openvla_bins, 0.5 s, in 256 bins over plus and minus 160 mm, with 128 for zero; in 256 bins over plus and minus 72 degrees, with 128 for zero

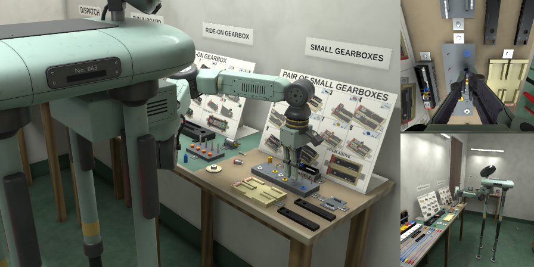R 275 115 1244, 0 93 37, -77 24 -59, 4. Base. Camera 628, -1 -93 -37

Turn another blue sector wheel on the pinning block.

128 137 132 128 128 128 0 128 128 128
